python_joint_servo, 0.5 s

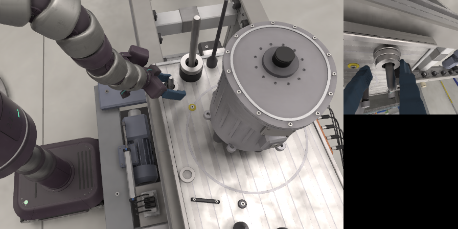R joints 6 21 -3 26 -51 -11 27, 667 95 52, 50 38 -78, -47 87 12, 74. Torso joints 291. Camera 577 -437 906, 8 41 -91, 98 -19 0
arm.servo_j([0.105, 0.366, -0.046, 0.461, -0.896, -0.189, 0.476])
arm.gripper.move(0.074)
torso.move(0.291)

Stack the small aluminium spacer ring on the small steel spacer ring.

arm.servo_j([0.081, 0.314, -0.025, 0.478, -1.048, -0.170, 0.627])
